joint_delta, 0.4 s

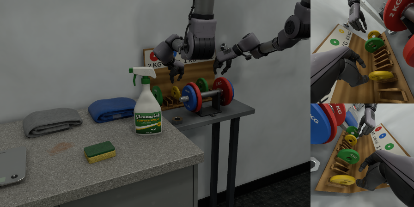R joints 15 -1 52 -124 52 64, 533 -53 126, 38 11 -92, 16 97 18, 12, tips 15 27 124, 22 65 125, 5 44 74, -11 40 66, -27 37 60. L joints -1 4 90 41 -52 -78, 485 210 125, 38 4 -93, -50 85 -17, 11, tips 15 -28 124, 22 -66 125, 5 -43 74, -11 -40 66, -27 -38 59. Torso joints 775. Base. Camera -819 595 529, 91 -19 -36, -22 -97 -5

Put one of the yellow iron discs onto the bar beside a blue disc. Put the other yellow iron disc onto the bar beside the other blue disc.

R507499489500499471501t501501500i500500500m500500500r500500500l500500500 L505503491515501460501t500500500m500500500r500499499l500500500
